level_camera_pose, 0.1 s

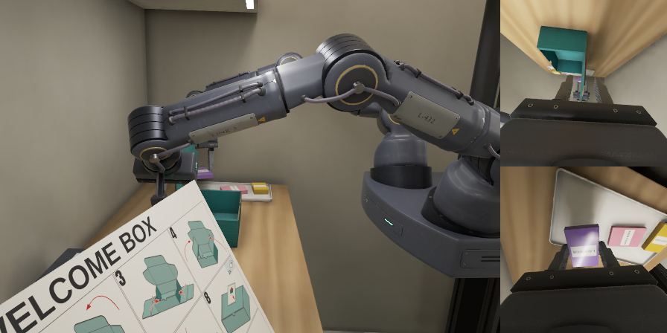R -153 335 1193, 4 99 -11, 92 0 39, 56. L -149 250 748, 1 64 77, -100 1 1, 40. Base. Camera 1222, 1 26 97, 100 -4 0
R462584548504599489592500539056 L463562437501564577400501501040 B500500500

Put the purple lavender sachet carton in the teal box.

R464581546503599488597500524051
